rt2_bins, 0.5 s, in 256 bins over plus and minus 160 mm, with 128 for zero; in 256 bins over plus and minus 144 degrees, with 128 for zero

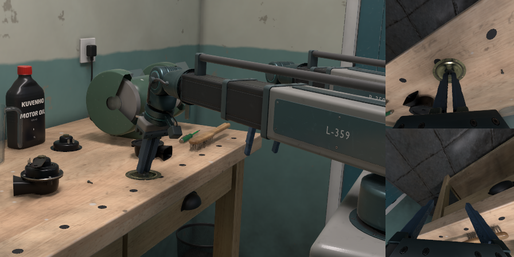R 491 -535 896, 23 -20 -95, 64 77 -1, 80. L 675 -193 900, 32 -14 -94, 41 91 1, 8. Camera 13 922 1289, 42 -88 -22, -90 -44 4

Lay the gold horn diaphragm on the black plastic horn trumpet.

0 127 128 158 128 128 128 0 128 128 157 128 128 128 239
